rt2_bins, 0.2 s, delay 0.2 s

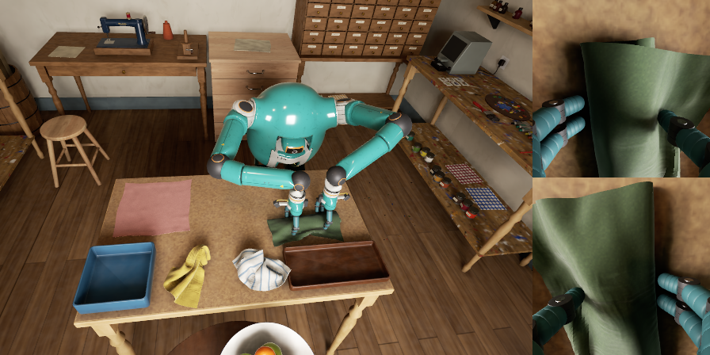R 513 -66 17, 0 0 -100, -100 0 0, 72, tips 0 -45 145, 12 44 147, -12 44 147. L 498 66 19, 0 -2 -100, 100 0 0, 73, tips 0 45 145, 12 -44 147, -12 -45 147. Base. Camera 1262 -337 1000, -71 14 -69, 13 99 7

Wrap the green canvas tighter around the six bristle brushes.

0 128 128 128 128 128 128 137 128 133 128 128 124 128 128 124 128 128 128 128 128 128 128 118 128 128 128 128 128 128 128 128 128 128 128 128
